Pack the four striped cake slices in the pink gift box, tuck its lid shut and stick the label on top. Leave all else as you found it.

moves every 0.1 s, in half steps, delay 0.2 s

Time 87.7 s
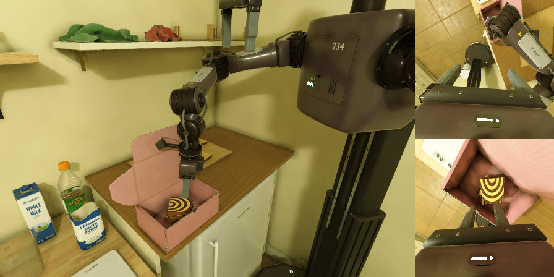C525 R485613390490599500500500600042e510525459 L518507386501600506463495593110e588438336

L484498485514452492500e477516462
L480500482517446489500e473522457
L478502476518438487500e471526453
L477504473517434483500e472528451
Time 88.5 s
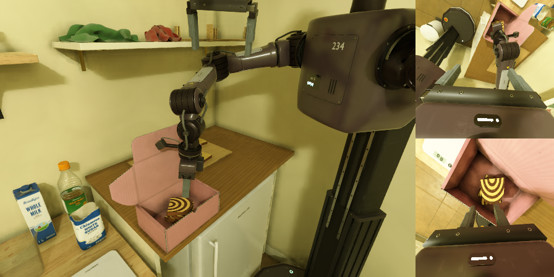C525 R485613390490599500500500600042e510525459 L508509377503595532404494529110e579447317

L472526449518416463500e481548445
L474532444517416459500e484552446
L476536438518416457500e487556449
L479542435516414453500e492558452
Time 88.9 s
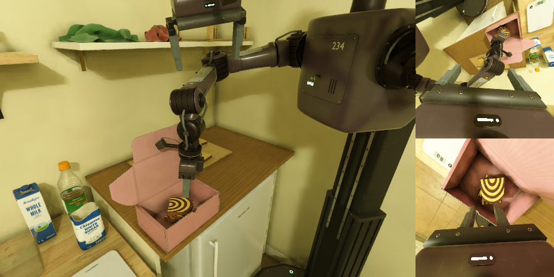C525 R485613390490599500500500600042e510525459 L502513367503589546404516476110e576457304

L483548434515414449500e495558455
L487554432516416447500e499558458
L492558430515418445500e504556460
L498562428515420443500e508554465
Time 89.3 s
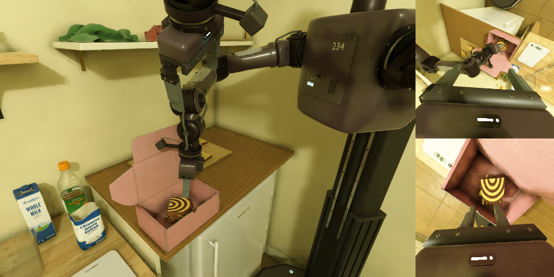C525 R485613390490599500500500600042e510525459 L496524351499580559458554427110e575470292

L503564430513422444500
L510566432513426444500
L515564434513430444500
L521564436512432446500
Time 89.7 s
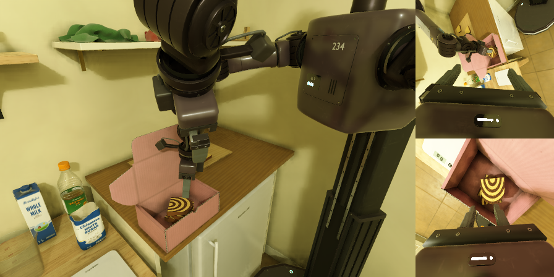C525 R485613390490599500500500600042e510525459 L495538334495575566531564430110e578482283

L525562441510436449500
L528560444509442451500
L528556451508446454500
L530550456508450459500
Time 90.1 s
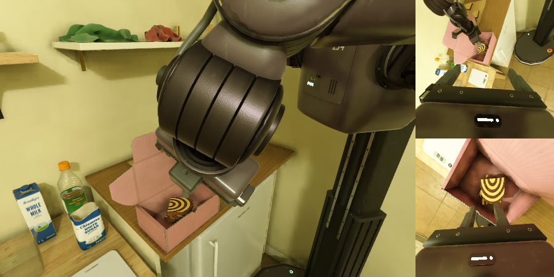C525 R485613390490599500500500600042e510525459 L499553319490571569582545465110e584494277

L530544461507456463500
L528540466507464467500
L526534473506470472500
L522526479504474477500
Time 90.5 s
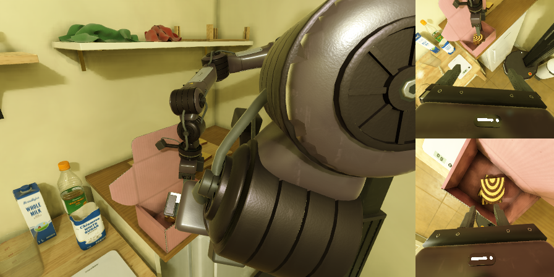C525 R485613390490599500500500600042e510525459 L505564309487571569598518501110e591501274

L518518485502480482500
L514512491502488489500
L509506496500494494500
L504500500499498498500
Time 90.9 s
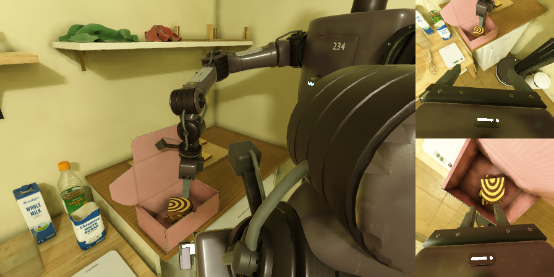C525 R485613390490599500500500600042e510525459 L509570304486571569598501519110e594504273

L501498504
hold
L503498503500500500500
B500501499
B500504494
